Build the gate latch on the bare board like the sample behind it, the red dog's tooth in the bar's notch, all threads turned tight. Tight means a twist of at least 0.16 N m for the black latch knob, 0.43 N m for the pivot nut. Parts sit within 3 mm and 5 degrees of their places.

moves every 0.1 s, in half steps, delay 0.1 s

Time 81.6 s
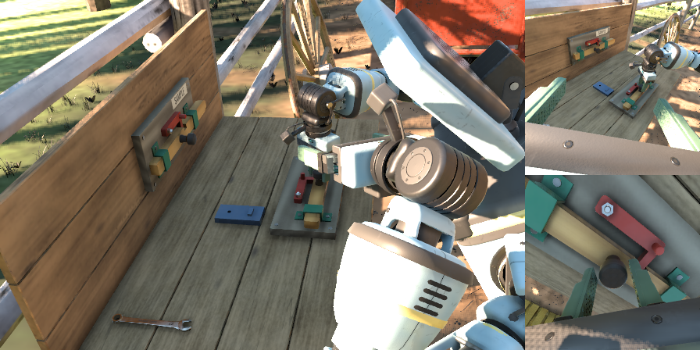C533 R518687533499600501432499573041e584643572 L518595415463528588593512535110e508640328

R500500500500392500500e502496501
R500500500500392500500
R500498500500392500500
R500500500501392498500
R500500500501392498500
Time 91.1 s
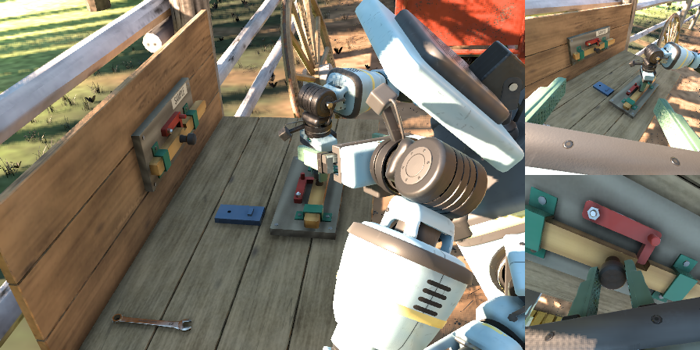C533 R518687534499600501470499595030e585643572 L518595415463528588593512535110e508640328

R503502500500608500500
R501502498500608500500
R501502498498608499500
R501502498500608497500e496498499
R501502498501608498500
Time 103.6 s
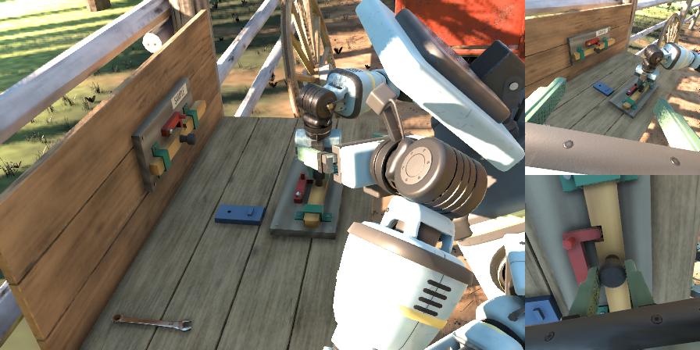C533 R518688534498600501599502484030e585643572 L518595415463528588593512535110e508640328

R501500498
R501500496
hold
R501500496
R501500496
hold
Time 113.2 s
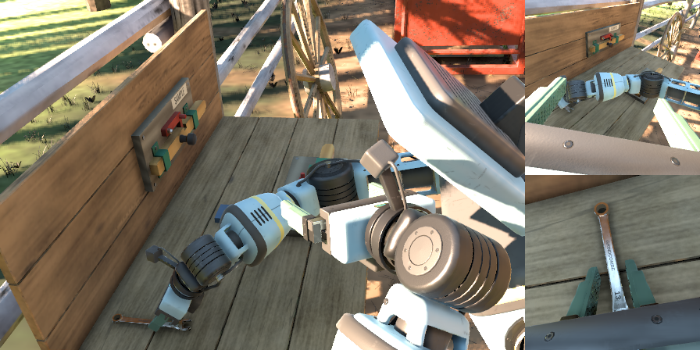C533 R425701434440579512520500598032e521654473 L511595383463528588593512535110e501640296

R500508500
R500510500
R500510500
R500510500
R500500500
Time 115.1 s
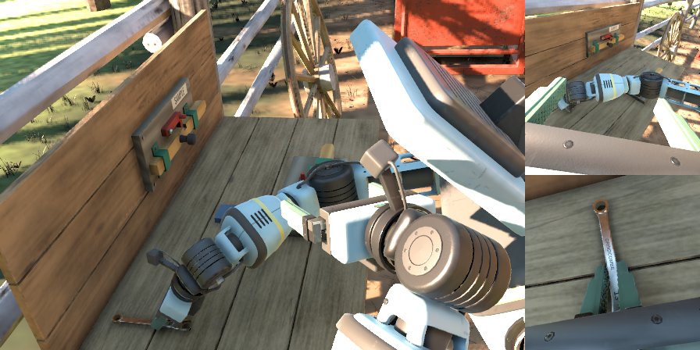C533 R425702434440579512520500598013e521655472 L511595383463528588593512535110e501640296

R533432533500482500500
R553436553500470500500
R566446569500462500500
R576460576500458500500
R582472578498456499500
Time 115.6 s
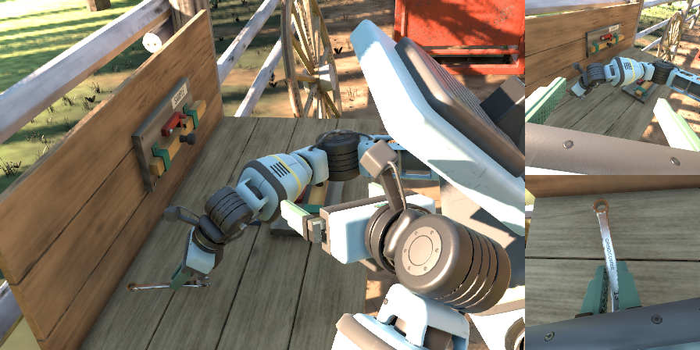C533 R437685447438579498496500600013e527649496 L511595383463528588593512535110e501640296

R583478579498454499500
R582486581500454500500
R584490582500454500500
R585494580498452499500e599494578
R587498582498452499500
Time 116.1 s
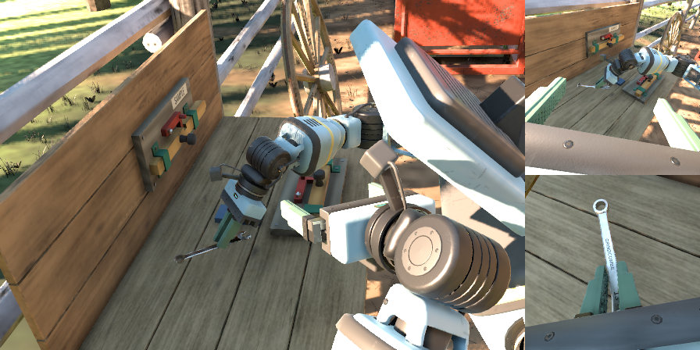C533 R460681469445579472455500589013e551649525 L511595383463528588593512535110e501640296

R586500583500454500500
R586506583500454500500
R587512582498454499500
R587516582498454499500
R581522580500456500500
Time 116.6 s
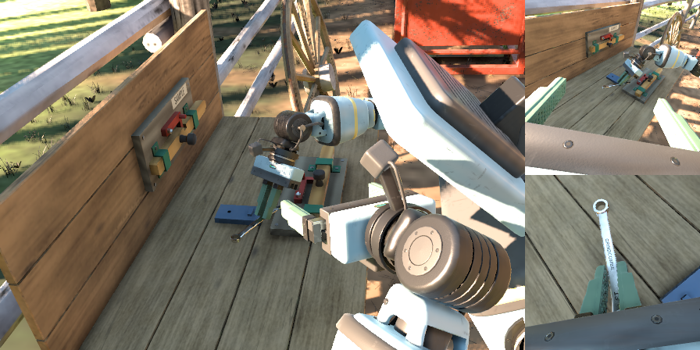C533 R486683493464579450419500559013e580649541 L511595383463528588593512535110e501640296

R574530572500460500500
R553534553498472499500
R531534532498484499500
R513522512500492500500
R505508503
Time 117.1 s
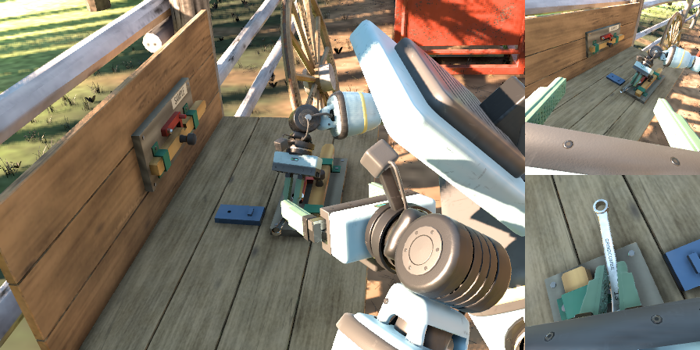C533 R498690506476579443408501539013e588649542 L511595383463528588593512535110e501640296

hold
hold
R499502502
R498504503
R498508503500498500500
R499508504
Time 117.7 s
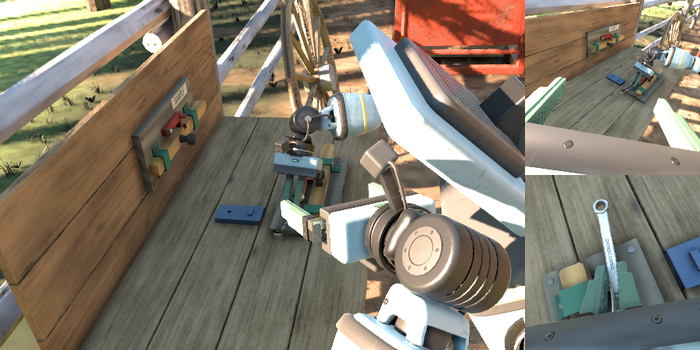C533 R498691506476579443408500539013e588650542 L511595383463528588593512535110e501640296

R498510506
R498508506
R500504507
R500500510
R501500513502500501500
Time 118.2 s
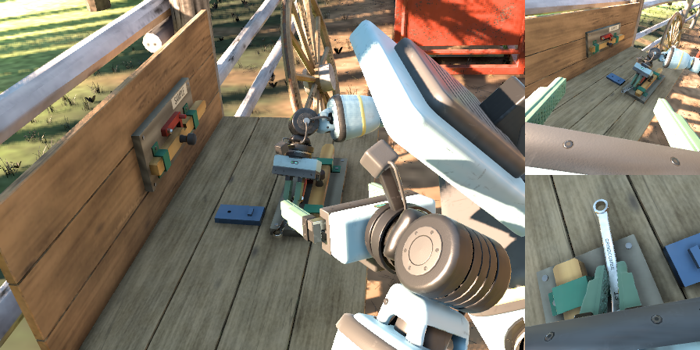C533 R498693507477579443408501538013e588651542 L511595383463528588593512535110e501640296

R501500516
R500500500500500500500
hold
hold
R500500500
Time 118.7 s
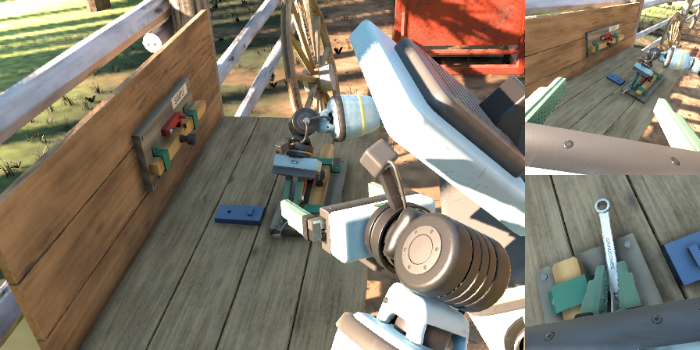C533 R498693508477579443408500538013e588651542 L511595383463529588593512535110e501640297

hold
hold
R500500500502498501500
R504500498502492501500
R505498496502484501500
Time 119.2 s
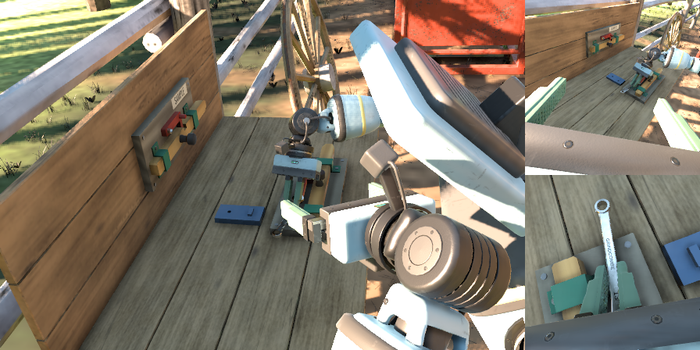C533 R498693508477579443407500537013e588651542 L511595383463528588593512535110e501640297

R503498495
R501498496
R500498500499498502500
R501500508
R502500511
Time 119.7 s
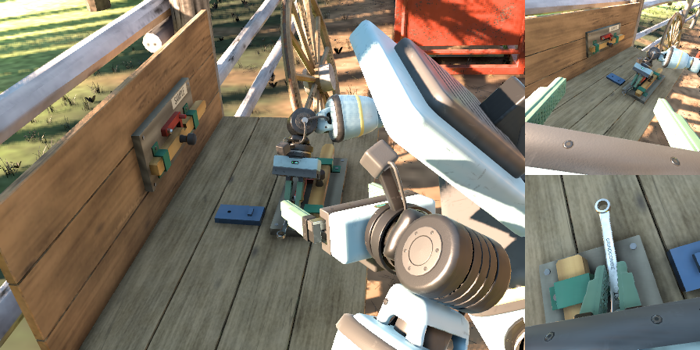C533 R499693507481579442405499531013e587651542 L511595383463528588593512535110e501640296

R501500516
R499500502
hold
R500500497
hold
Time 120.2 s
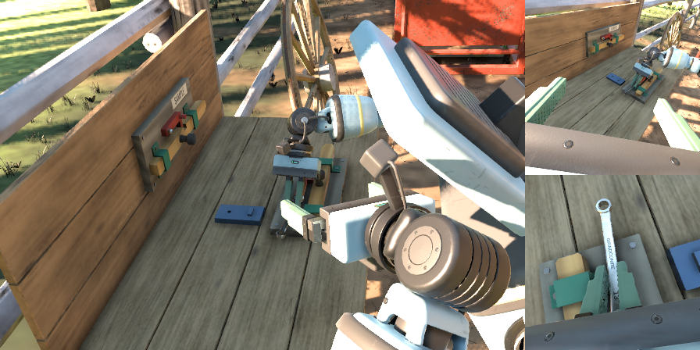C533 R499693508481579442405499531013e587651542 L511595383463529588593512535110e501640297

hold
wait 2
R497500500501504498500
R496500499501508498500
R495498497500506500500
hold
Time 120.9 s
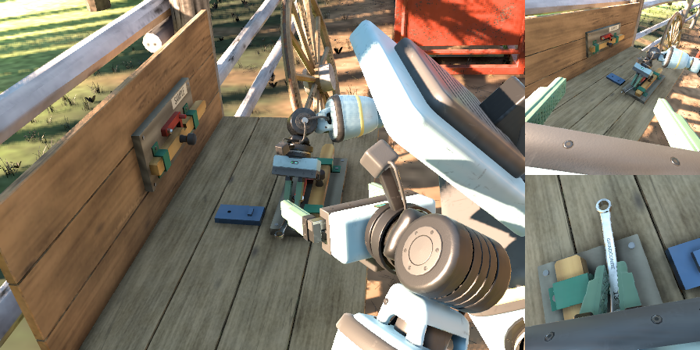C533 R498693507479579443406500533013e587651542 L511595383463528588593512535110e501640296

R499500504
R500500510
R500500510
R502500511
R501500513
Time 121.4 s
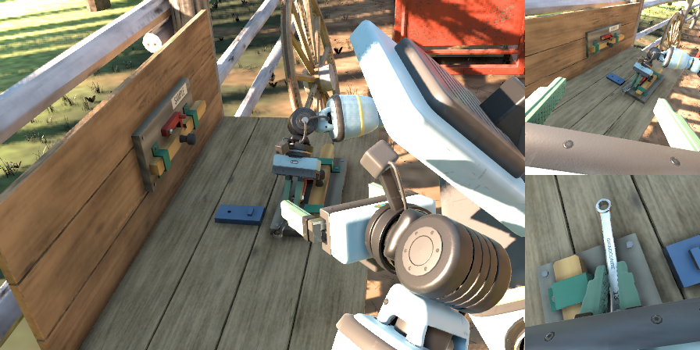C533 R498693508479579443406500535013e587651542 L511595383463528588593512535110e501640296

R499500502500500500500
hold
hold
hold
hold
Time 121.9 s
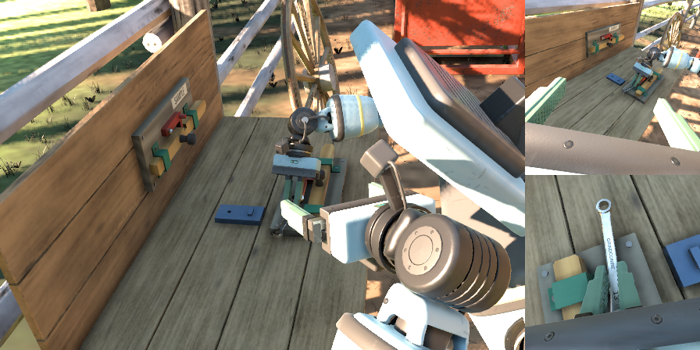C533 R498693508479579442406500535013e587651542 L511595383463528588593512535110e501640297

hold
hold
R503500500502490501500
R506500495502480501500
R506500495502482501500
R505500493
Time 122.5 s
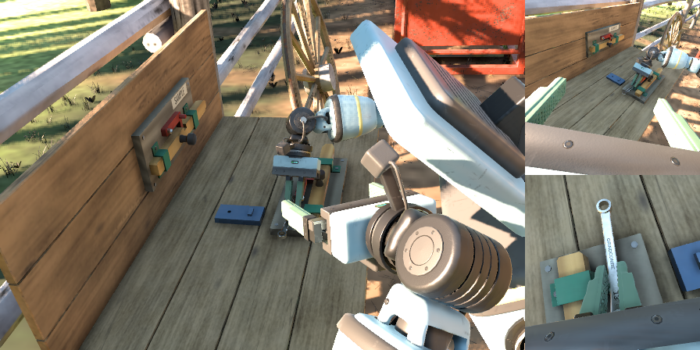C533 R500693507484579441403500526013e586652542 L511595383463528588593512535110e501640297

R501500498500496500500
R502500504
R501498508
R499500512
R498500513
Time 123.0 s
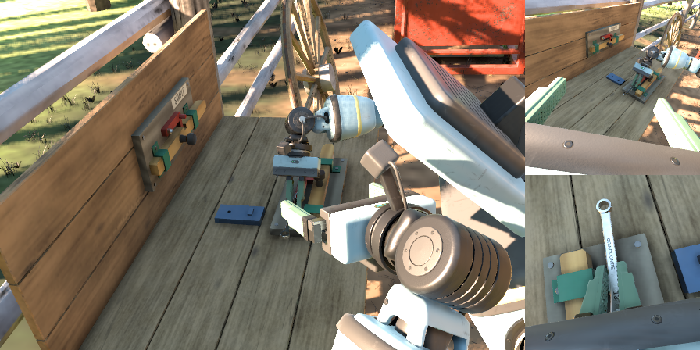C533 R500693508485579440403500525013e585652542 L511595383463528588593512535110e501640296

R500500500500500500500
R500500500502500501500
hold
hold
hold
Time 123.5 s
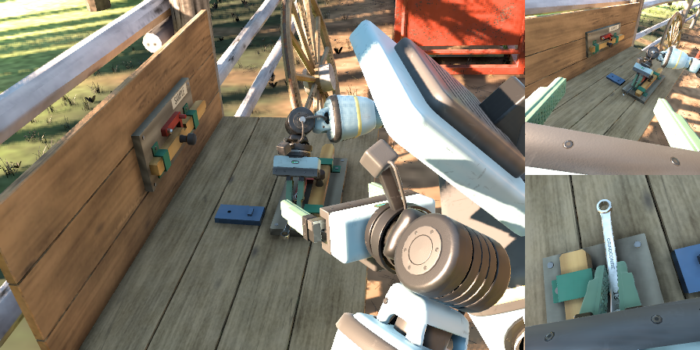C533 R500693508485579441403500525013e586652542 L511595383463528588593512535110e501640297

hold
R496500499502504501500
R495500497502508501500
hold
R498500496
hold
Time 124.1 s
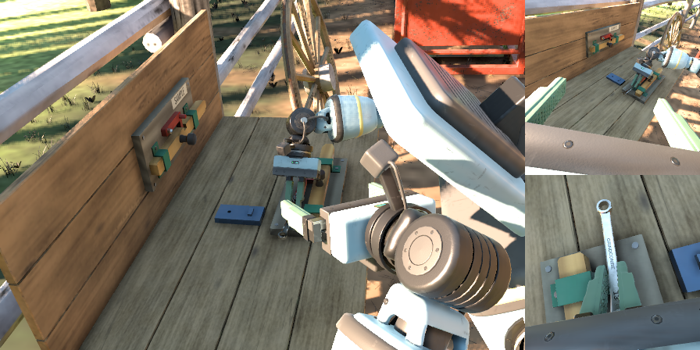C533 R499693507482579442404499528013e586651542 L511595383463528588593512535110e501640297

hold
hold
R501498496
R499500492
R499500492
R500500493
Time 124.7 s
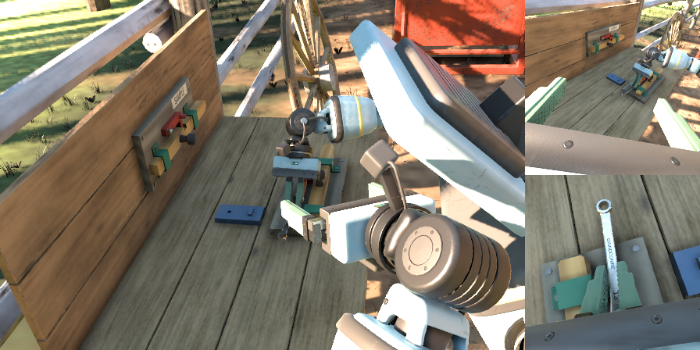C533 R499693506482579442404499528013e586652542 L511595383463528588593512535110e501640296

R501500498
R501500506
R500498507
R500498507
R501500506
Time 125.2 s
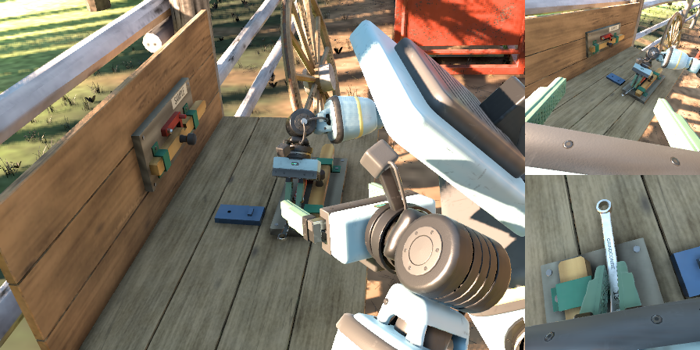C533 R499693506482579442404499528013e586652542 L511595383463528588593512535110e501640296

R501500506
hold
hold
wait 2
R503500500
R503500502
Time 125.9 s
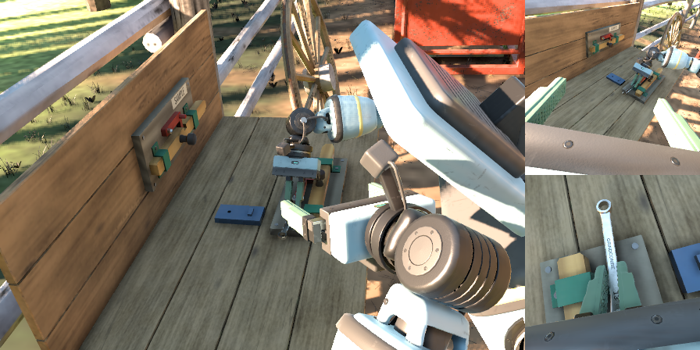C533 R499693507482579442404499528013e586652542 L511595383463528588593512535110e501640296

R503500507
R501500508
R500500510
R501500513500502500500
R500500517
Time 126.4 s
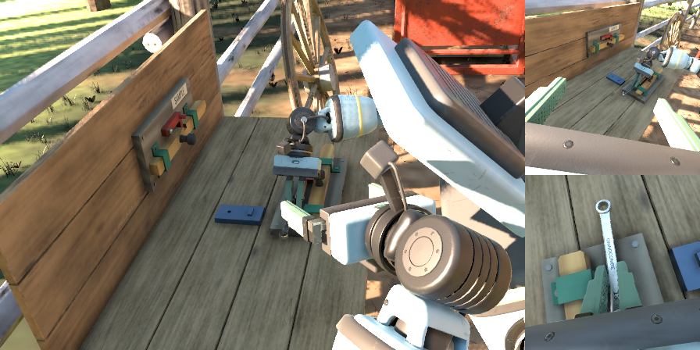C533 R500693508483579441404500528013e586652542 L511595383463528588593512535110e501640296

R500500500500500500500
hold
hold
hold
R500500503
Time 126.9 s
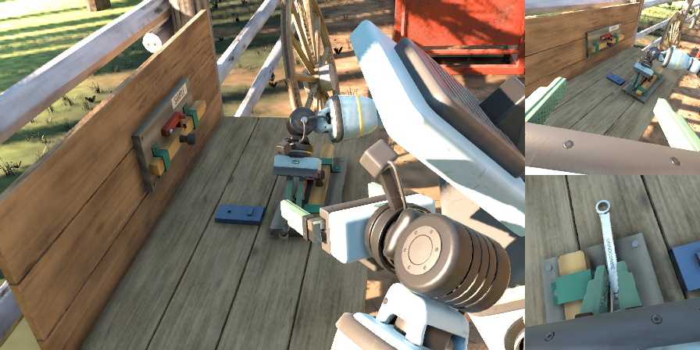C533 R500693508482579441404500528013e587652542 L511595383463528588593512535110e501640297

hold
R500500500
R498500496503502500500
R493498493501508498500
R487498491500518500500
R481500496500526500500
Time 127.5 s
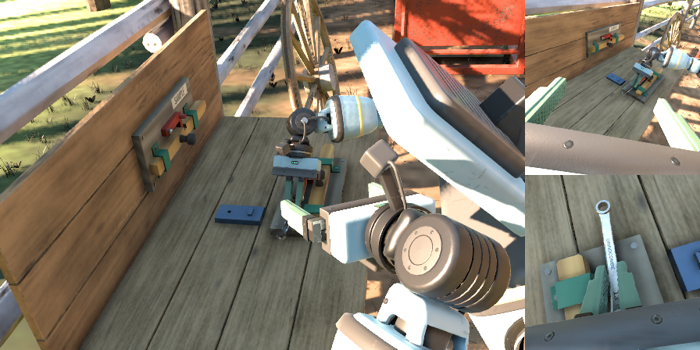C533 R499693507480579442405500532013e587652542 L511595383463528588593512535110e501640297

R479500502500532500500
R477500505500536500500
R477500508500538500500
R477500511500536500500
R481500513499534502500
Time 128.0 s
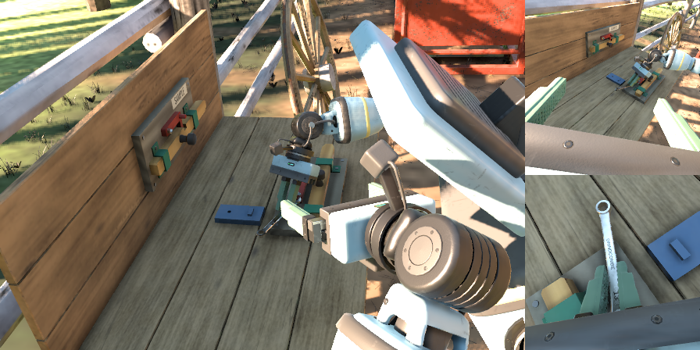C533 R492693508463579452421500561013e589651542 L511595383463528588593512535110e501640297

R485500514499526502500
R496500509500512500500
R503500507
R505500506
R504500505
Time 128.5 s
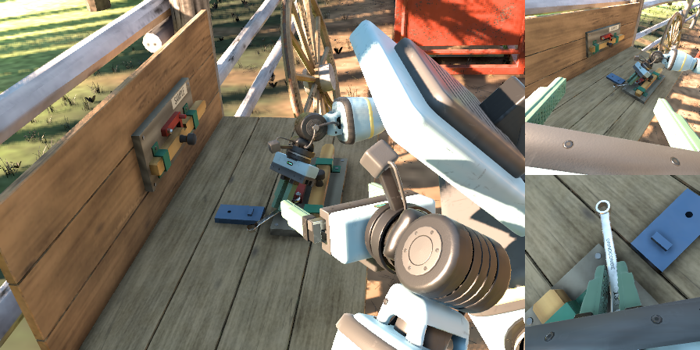C533 R491693511456579458430500572013e592650543 L511595383463528588593512535110e501640296

R502498504
hold
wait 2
R499500502
R502500504
R504500508
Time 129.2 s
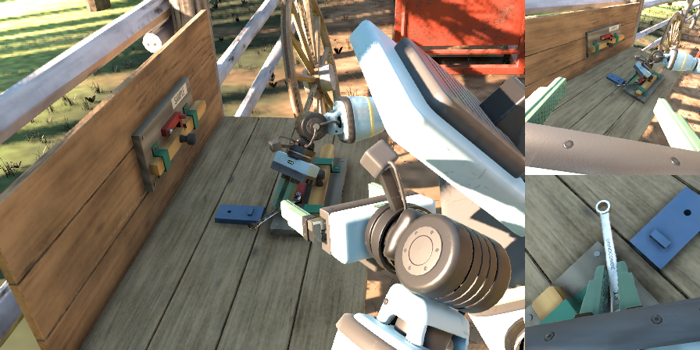C533 R491693511456579458430500572013e592650543 L511595383463528588593512535110e501640296

R506500509
R506500509
R506500509
R504498508
R504498508
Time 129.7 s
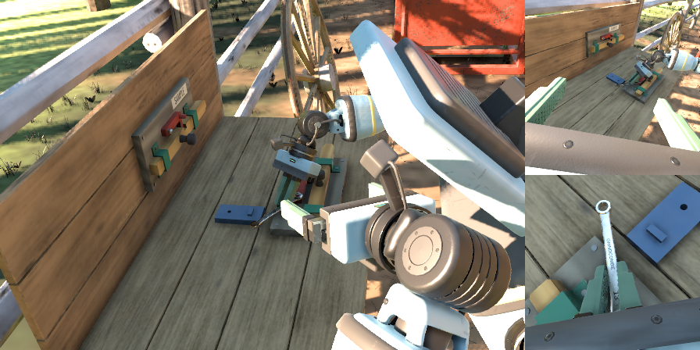C533 R492693514456579458430500572013e594650543 L511595383463528588593512535110e501640296

R506500509
R506500509
R506500509
R500500500500500500500
hold
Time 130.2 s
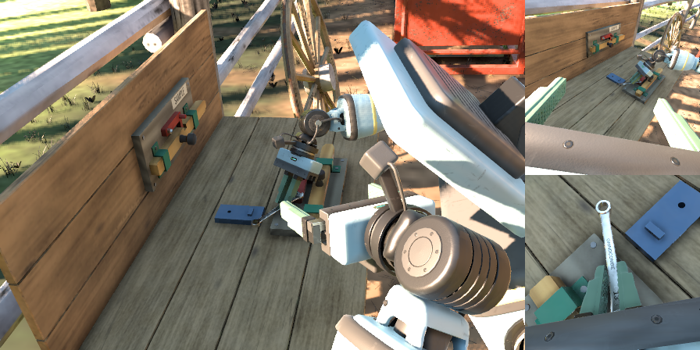C533 R493693515456579457430500572013e595649543 L511595383463528588593512535110e501640296

hold
hold
hold
hold
R493500510501522498500
R487500518501542498500
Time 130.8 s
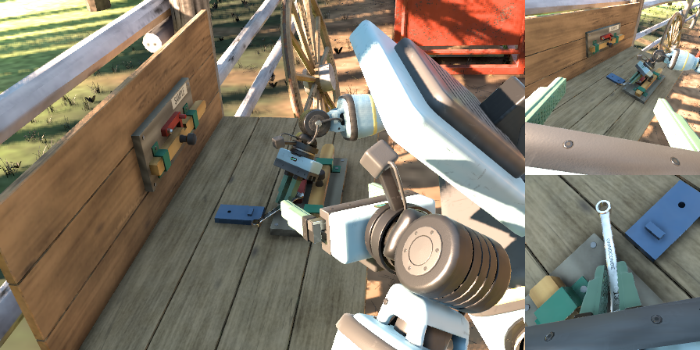C533 R492693515453579460435500576013e595649543 L511595383463528588593512535110e501640297

R485500524501554498500
R487500528501558498500
R489500529500560500500
R492500531500560500500
R496500527500550500500
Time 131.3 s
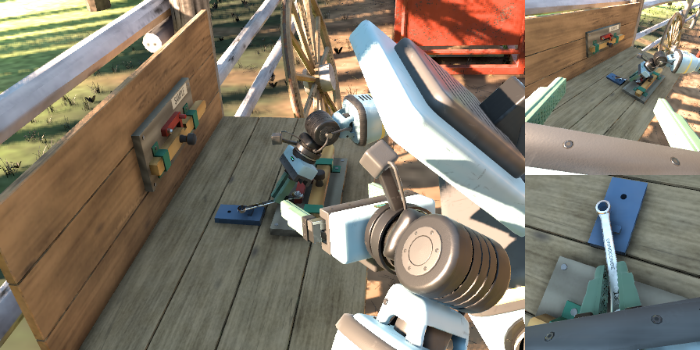C533 R489693523440579489483500598013e598648544 L511595383463528588593512535110e501640296

R499500519500536500500
R500500510500520500500
R501500506
hold
R502500504501502498500
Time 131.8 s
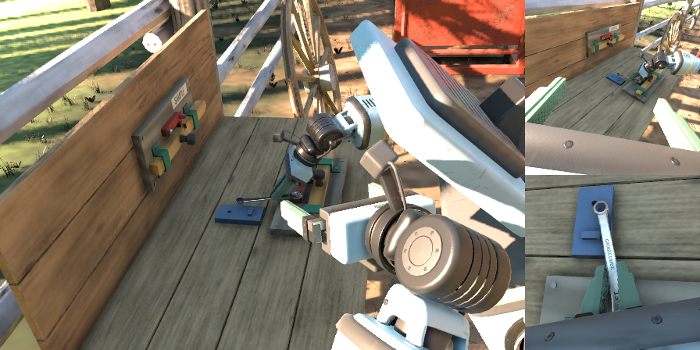C533 R488693525439579499499500600013e597648544 L511595383463528588593512535110e501640296

hold
hold
R501500508500512500500
R501500516500522500500
R503500517501524498500
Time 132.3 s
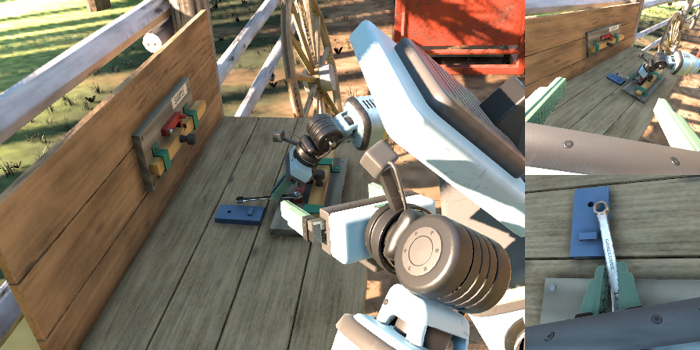C533 R488693525439579503505501600013e597648543 L511595383463528588593512535110e501640296

R504500515501522498500
R503500512501514498500
hold
R503500507503504500500
hold
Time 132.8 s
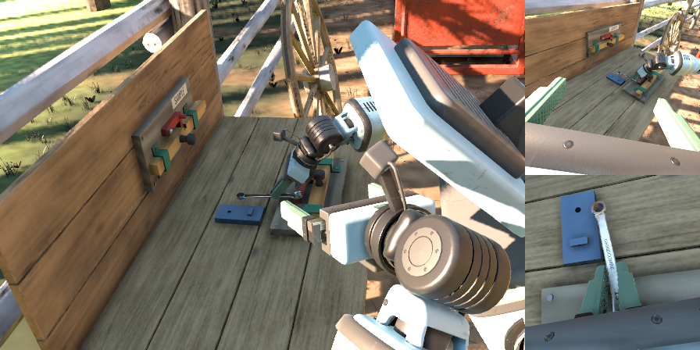C533 R488693527440579509516501599013e596649543 L511595383463528588593512535110e501640296

hold
R503500510501510498500
R502500514500514500500
R503500512502512501500
hold
